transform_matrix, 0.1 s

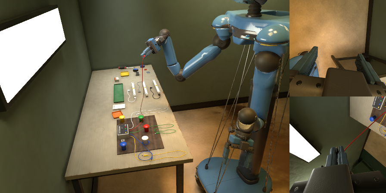R 589 -288 1279, 79 44 -43, -50 6 -86, 7. L 339 431 939, 31 26 -91, 93 -27 24, 94. Base. Camera 856 1098 1706, -16 -87 -46, -97 22 -7
right matrix: 0.354 -0.501 0.790 0.589 -0.897 0.057 0.438 -0.288 -0.264 -0.864 -0.430 1.279; gripper: 0.007
left matrix: 0.177 0.933 0.315 0.339 0.927 -0.265 0.265 0.431 0.331 0.245 -0.911 0.939; gripper: 0.094
base: 0.000 0.000 0.000

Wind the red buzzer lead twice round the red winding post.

right matrix: 0.373 -0.516 0.771 0.628 -0.894 0.023 0.448 -0.256 -0.249 -0.856 -0.452 1.295; gripper: 0.000
left matrix: 0.177 0.933 0.314 0.339 0.927 -0.265 0.264 0.431 0.330 0.244 -0.912 0.939
